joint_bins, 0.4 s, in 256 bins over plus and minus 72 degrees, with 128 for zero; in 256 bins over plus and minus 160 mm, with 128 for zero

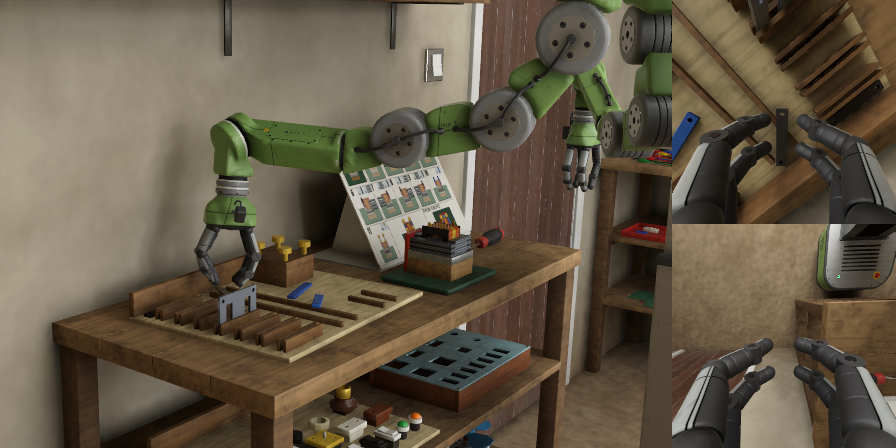R joints 51 -21 83 53 65 -153 -76, 333 -504 135, 0 0 -100, 0 100 0, 22, tips 18 -19 147, 18 19 147, -18 19 147, -18 -19 146. L joints 20 38 27 29 28 -112 -111, 615 431 54, -3 15 -99, 60 79 10, 28, tips 19 22 147, 18 -22 147, -18 -22 147, -18 22 146. Torso joints 762. Base. Camera -525 1643 536, 58 -78 -22, -80 -60 2

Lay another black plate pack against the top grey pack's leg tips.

128 128 128 128 128 128 128 46 128 128 128 128 128 128 128 128 128 128 128 128 126 130 122 127 121 136 127 57 128 128 128 128 128 128 128 128 128 128 128 128 128 128 128 128
